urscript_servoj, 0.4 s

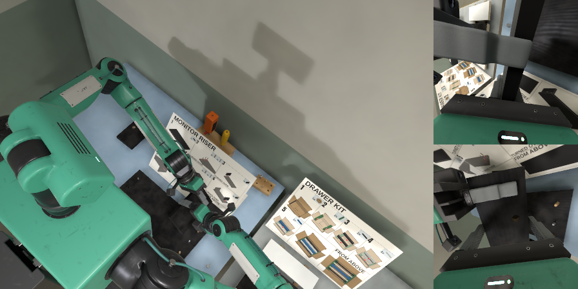R joints 52 63 -96 126 77 -29 53, 354 -132 172, 0 71 -71, 0 -71 -71, 100. L joints 73 16 -116 102 53 -21 -75, 426 -141 153, 0 -71 -71, 0 71 -71, 16. Torso joints 848. Base. Camera 14 -324 1378, 45 22 -86, 63 -77 14
servoj([0.9035, 1.0965, -1.6812, 2.1966, 1.3434, -0.5059, 0.9210]) # right
rq_move(24) # right
servoj([1.2679, 0.2747, -2.0214, 1.7856, 0.9292, -0.3623, -1.3117]) # left
rq_move(218) # left
set_torso([0.848])
set_base([0.000, 0.000, 0.0000])

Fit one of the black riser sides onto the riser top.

servoj([0.9164, 1.1307, -1.6774, 2.2128, 1.3916, -0.5108, 0.8783]) # right
rq_move(1) # right
servoj([1.2682, 0.2738, -2.0216, 1.7847, 0.9294, -0.3598, -1.3129]) # left
rq_move(255) # left
set_base([0.000, 0.000, -0.0001])
